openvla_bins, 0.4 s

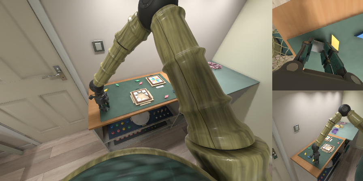R -248 138 729, 0 73 68, 25 -66 71, 33. Base. Camera 641, 0 -73 -68

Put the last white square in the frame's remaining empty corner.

149 104 115 128 139 138 65 128 128 128
